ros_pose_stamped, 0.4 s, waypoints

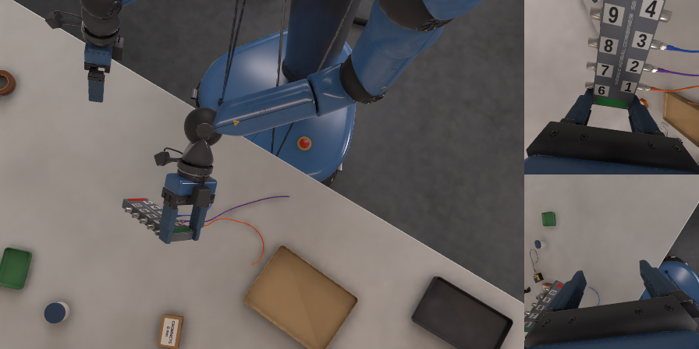R 387 -235 189, 46 3 -89, -70 -61 -38, 94. L 534 113 205, 85 37 -37, -52 48 -71, 60. Base. Camera 461 270 1326, -11 -9 -99, -62 78 0
right_pose: {position: {x: 0.3873, y: -0.2349, z: 0.1894}, orientation: {x: -0.872, y: 0.428, z: -0.207, w: 0.118}}
right_gripper: {position: 0.0940}
left_pose: {position: {x: 0.5340, y: 0.1130, z: 0.2055}, orientation: {x: -0.494, y: 0.665, z: -0.127, w: 0.546}}
left_gripper: {position: 0.0597}
base: {forward: 0.0000, left: 0.0000, turn_left: 0.000}

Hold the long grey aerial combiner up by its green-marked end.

right_pose: {position: {x: 0.4138, y: -0.1925, z: 0.1991}, orientation: {x: -0.693, y: 0.668, z: -0.080, w: 0.261}}
right_gripper: {position: 0.0365}
left_pose: {position: {x: 0.5679, y: 0.1173, z: 0.2349}, orientation: {x: -0.545, y: 0.617, z: -0.245, w: 0.512}}
left_gripper: {position: 0.0497}
base: {forward: 0.0001, left: 0.0000, turn_left: 0.000}
